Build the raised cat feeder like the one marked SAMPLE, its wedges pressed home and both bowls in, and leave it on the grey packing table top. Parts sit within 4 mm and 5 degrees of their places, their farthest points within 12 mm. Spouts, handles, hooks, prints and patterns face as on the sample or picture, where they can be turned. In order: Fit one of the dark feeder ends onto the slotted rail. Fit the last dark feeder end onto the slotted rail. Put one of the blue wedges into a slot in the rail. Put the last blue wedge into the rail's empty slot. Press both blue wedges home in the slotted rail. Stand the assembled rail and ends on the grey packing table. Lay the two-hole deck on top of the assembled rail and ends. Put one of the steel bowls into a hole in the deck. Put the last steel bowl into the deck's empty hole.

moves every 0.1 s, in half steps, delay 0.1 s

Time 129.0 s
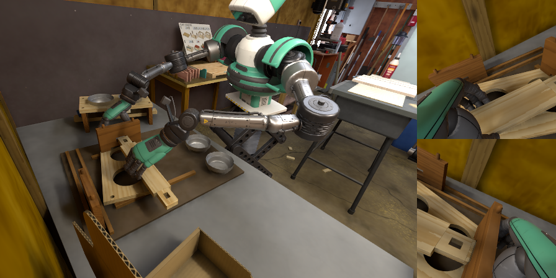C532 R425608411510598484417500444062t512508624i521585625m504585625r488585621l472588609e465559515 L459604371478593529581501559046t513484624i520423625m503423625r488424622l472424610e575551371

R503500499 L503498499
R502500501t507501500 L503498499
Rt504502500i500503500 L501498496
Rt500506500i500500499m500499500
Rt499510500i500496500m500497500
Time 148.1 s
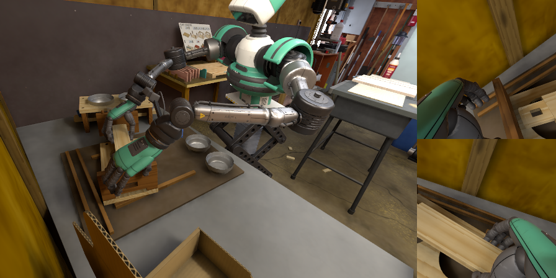C532 R430605405508597476413496451046t515516624i521578625m504577625r488575622l473574609e464554513 L459595345488598516584501554062t515492624i521415625m504415625r487414622l473412609e569547371

L497564509
L497546508
L498528506
hold
hold
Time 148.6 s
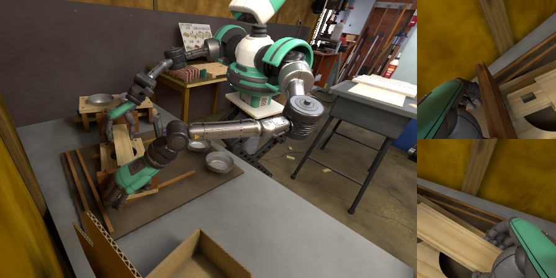C532 R430605405508597476413496451046t515516624i521578625m504577625r488575622l473574609e464554513 L458608346490598517586500551062t515492624i521415625m504415625r487414622l473412609e566552372

L502498501
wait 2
R501496496503500499500 L500498504e499492497
R503496491 L499498508
R505494487503500499500
R503496491503498499500
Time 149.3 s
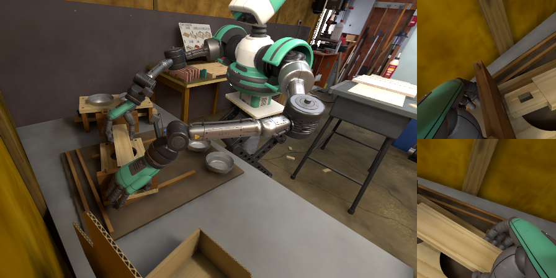C532 R431605404509597477413497451046t515516624i521578625m504577625r488575622l473574609e464554512 L458608347490598516586500551062t515492624i521415625m504415625r487414622l473412609e566552372

R502496494
hold
hold
hold
R500498500
R498498499
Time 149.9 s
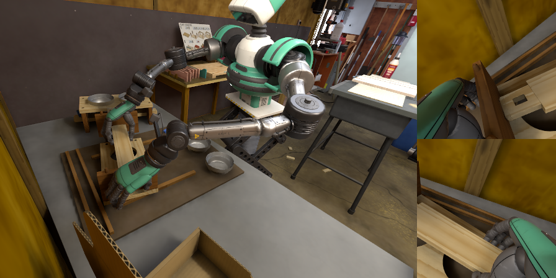C532 R431604403510597478413498450046t515516624i521578625m504577625r488575622l473574609e465554510 L458608347490598517586500551062t515492624i521415625m504415625r487414622l473412609e566552372

R500498496t499536489r500493498l500498500
R502498494
R505498493
R504498495
hold
